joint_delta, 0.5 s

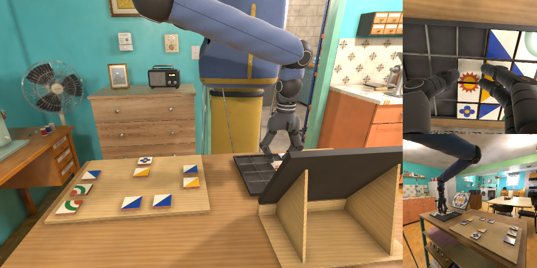R joints 90 1 -112 114 -70 -9 98, 495 166 902, 1 0 -100, -24 97 0, 37, tips 0 -30 176, 15 29 178, -15 28 178. Torso joints 821. Camera 1231 0 1296, -91 -15 -39, -16 99 -2

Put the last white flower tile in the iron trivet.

R528604493589501494479501t500500500i500501500m500501500 T502
